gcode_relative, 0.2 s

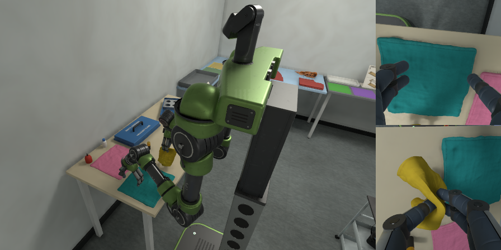R 425 -191 139, 0 32 -95, 0 95 32, 0, tips 0 -7 146, 12 6 148, -12 6 147. L 478 97 120, 0 0 -100, 100 0 0, 84, tips 0 51 146, 12 -50 147, -12 -50 147. Base. Camera -83 687 1014, 32 -76 -56, -90 -42 6

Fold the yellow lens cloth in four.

T1 G91 G1 X0.1 Y-0.5 Z1.5 A0.7 B0.0 C0.0 S0.0
T2 G91 G1 X0.0 Y0.0 Z0.0 A0.0 B0.0 C0.0 S84.6
